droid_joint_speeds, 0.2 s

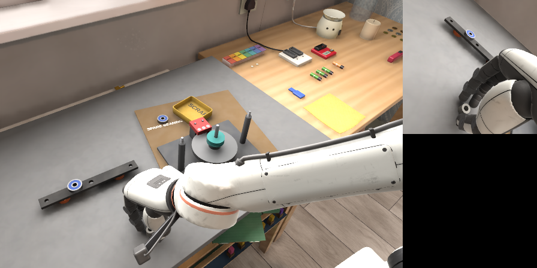R joints -54 1 119 -52 44 57, 441 382 25, 0 0 -100, 97 23 0, 21, tips 21 42 177, 34 85 178, 8 85 178, -14 60 82, -31 58 74. Torso joints 291. Base. Camera 125 488 641, 59 -40 -70, -50 -86 7

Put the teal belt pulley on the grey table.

[0.04, -0.16, -0.14, 0.16, 0.28, -0.37, 0.81, -0.001, 0.020, 0.000, 0.001, -0.008, 0.000, 0.000, 0.000, 0.000, 0.001, -0.019, 0.031, 0.003, -0.009, 0.029, 0.000, 0.000, 0.000, 0.00]
